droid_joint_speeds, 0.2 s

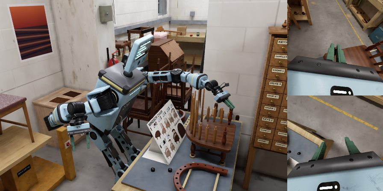R joints 136 137 -74 130 -101 100 37, 169 -633 1054, 31 -36 -88, -77 -64 -1, 62. L joints 126 14 -105 42 -74 30 1, 837 117 1071, 76 -38 -52, -44 -90 1, 8. Torso joints 406. Base. Camera 890 -1379 1755, -40 83 -39, 91 42 -2

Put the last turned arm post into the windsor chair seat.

[0.00, 0.00, 0.00, 0.00, 0.00, 0.00, 0.00, 0.44, -0.02, 0.02, -0.03, 0.04, -0.03, -0.05, 0.04, 1.00, 0.000, 0.000, 0.000, 0.00]
